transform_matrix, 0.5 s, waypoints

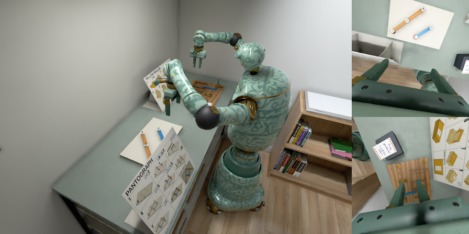R 502 -243 316, 0 1 -100, 100 3 0, 30. L 417 342 345, 0 0 -100, 0 -100 0, 110. Base. Camera 60 1077 937, 33 -71 -63, -90 -43 1
right matrix: -0.035 0.999 0.004 0.502 0.999 0.035 0.006 -0.243 0.006 0.004 -1.000 0.316; gripper: 0.030
left matrix: 1.000 0.001 0.004 0.417 0.001 -1.000 0.002 0.342 0.004 -0.002 -1.000 0.345; gripper: 0.110
base: 0.000 0.000 0.000

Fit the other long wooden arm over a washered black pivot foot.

right matrix: -0.035 0.999 0.004 0.502 0.999 0.035 0.005 -0.242 0.005 0.004 -1.000 0.316
left matrix: 1.000 0.001 0.004 0.417 0.001 -1.000 0.001 0.343 0.004 -0.001 -1.000 0.345
base: 0.000 -0.017 0.000
